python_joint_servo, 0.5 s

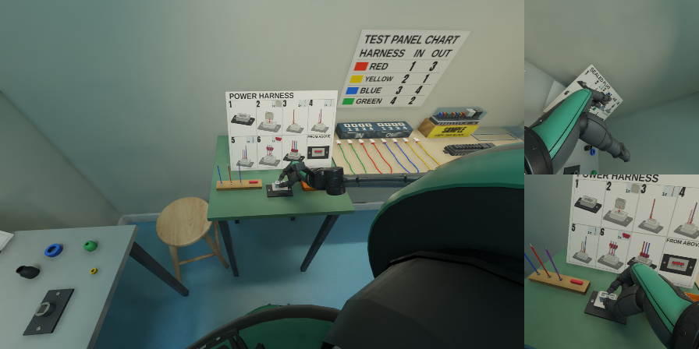R joints -3 78 -34 111 -3 -24 124, 447 -330 54, 33 45 -83, 87 -48 8, 1, tips 15 35 124, 16 57 125, 7 45 63, -10 43 56, -22 42 51. L joints -31 2 81 125 107 -55 45, 218 549 344, 90 -42 13, -44 -87 20, 96, tips 15 12 123, 21 -106 124, 4 -106 125, -13 -107 122, -28 -104 102. Torso joints 332. Base. Head -29 45. Camera 90 -39 588, 58 -34 -74, -48 -87 2
right.servo_j([-0.045, 1.369, -0.597, 1.945, -0.052, -0.419, 2.164])
right.gripper.move(0.001)
right.move_thumb(0.015, 0.035, 0.124)
right.move_index(0.016, 0.057, 0.125)
right.move_middle(0.007, 0.045, 0.063)
right.move_ring(-0.010, 0.043, 0.056)
right.move_little(-0.022, 0.042, 0.051)
left.servo_j([-0.538, 0.028, 1.411, 2.173, 1.869, -0.967, 0.789])
left.gripper.move(0.096)
left.move_thumb(0.015, 0.012, 0.123)
left.move_index(0.021, -0.106, 0.124)
left.move_middle(0.004, -0.106, 0.125)
left.move_ring(-0.013, -0.107, 0.122)
left.move_little(-0.028, -0.104, 0.102)
torso.move(0.332)
base.move(0.000, 0.000, 0.000)
head.move(-0.506, 0.792)

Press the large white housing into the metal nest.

right.servo_j([-0.050, 1.362, -0.594, 1.920, -0.045, -0.378, 2.178])
right.gripper.move(0.000)
right.move_thumb(0.017, 0.046, 0.121)
right.move_index(0.018, 0.047, 0.122)
right.move_ring(-0.010, 0.044, 0.055)
right.move_little(-0.021, 0.041, 0.052)
base.move(0.000, 0.000, 0.001)
